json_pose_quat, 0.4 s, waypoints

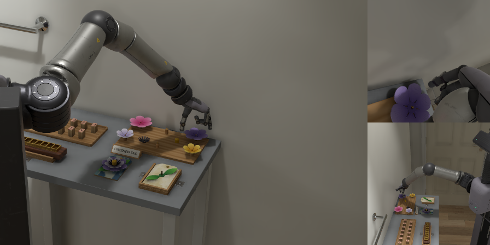R 422 -590 854, 0 0 -100, 0 -100 0, 50, tips 13 -4 105, 13 82 105, 5 36 63, -8 34 55. Base. Camera -1149 -189 1753, 86 -20 -48, -19 -98 5
{"arm": {"position": [0.422, -0.590, 0.854], "rotation": [0.001, -1.000, 0.001, -0.002], "gripper": 0.050, "thumb": [0.013, -0.004, 0.105], "index": [0.013, 0.082, 0.105], "middle": [0.005, 0.036, 0.063], "ring": [-0.008, 0.034, 0.055]}, "base": [0.000, 0.000, 0.000]}

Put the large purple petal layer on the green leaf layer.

{"arm": {"position": [0.420, -0.591, 0.831], "rotation": [-0.002, -1.000, 0.004, 0.000], "thumb": [0.013, -0.003, 0.105], "middle": [0.005, 0.036, 0.062], "ring": [-0.008, 0.033, 0.055]}}
